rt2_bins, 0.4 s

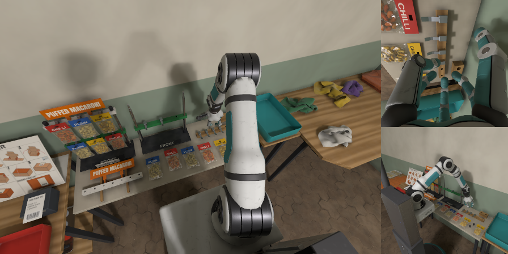R 625 -211 162, 21 -17 -96, 57 -78 26, 35, tips 0 -27 146, 89 -29 145, 14 20 146, -14 20 146, -25 -9 147. Base. Camera 14 161 1007, 57 -20 -79, -33 -94 0

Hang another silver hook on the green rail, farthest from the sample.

0 131 87 104 142 123 43 199 128 128 128 128 128 128 128 128 128 128 128 128 128 128 128 128 128 128
